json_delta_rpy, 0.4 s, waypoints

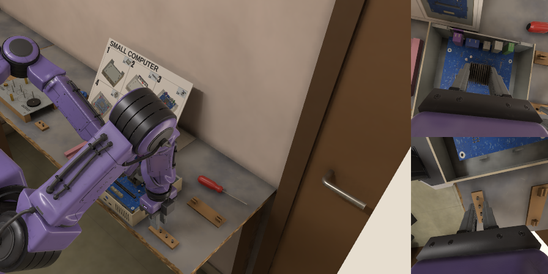R 422 -211 51, 0 0 -100, 100 -2 0, 18. L 500 -33 57, 50 0 -87, 0 -100 0, 43. Base. Camera -56 -701 974, 60 45 -66, 65 -75 8

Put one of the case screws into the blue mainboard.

{"right": {"position": {"x": -1.0, "y": 7.6, "z": -15.1}}, "left": {"position": {"x": 2.4, "y": -0.2, "z": -12.3}, "rotation": {"roll": 0.0, "pitch": -0.1, "yaw": 0.0}, "grip": 0.36}, "base": {"forward": 0.2, "left": 0.0, "turn_left": 0.0}}
